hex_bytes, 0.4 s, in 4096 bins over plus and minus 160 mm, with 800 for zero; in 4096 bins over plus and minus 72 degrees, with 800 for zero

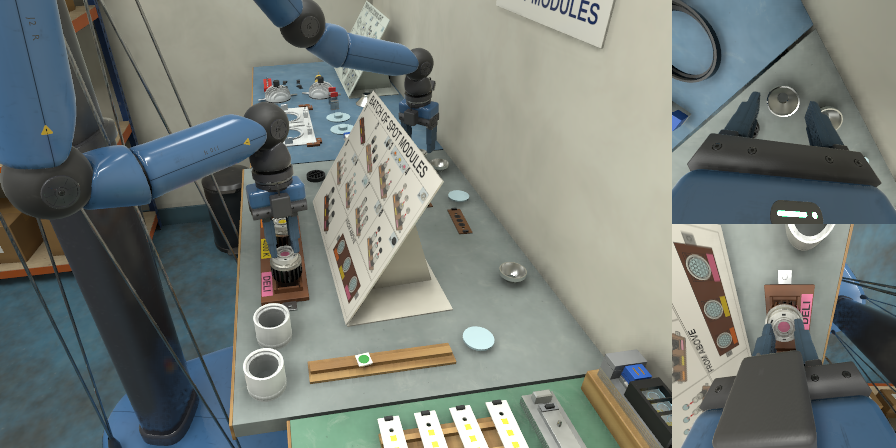R -115 515 703, 4 99 -12, -95 0 -31, 30. L 206 556 1214, 8 99 10, 76 0 -65, 64. Base. Camera 605, -2 56 83, 100 4 0

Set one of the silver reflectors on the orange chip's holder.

7FA80081F800800800C797EE7F384A800800800511800800800
